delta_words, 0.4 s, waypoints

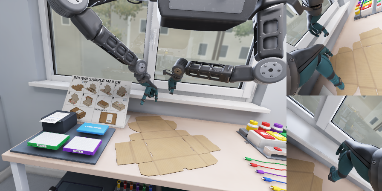R 201 199 842, 2 99 13, 7 -13 99, 30, tips 16 16 107, 16 78 108, 6 44 74, -10 40 66. L 58 230 708, -2 100 0, -74 -1 -67, 72, tips 15 12 123, 15 -105 124, 6 -44 75, -10 -40 66. Base. Camera 1230, 2 27 96, 100 -9 0

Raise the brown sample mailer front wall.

R right 85 down 70 near 115 tipnear 4 ccw 19 tipright 1t500500500i500500500m500500500r500500500 L right 61 down 80 near 118 cw 21 close 1t500500500i500500501m500500500r500500500 B500500500
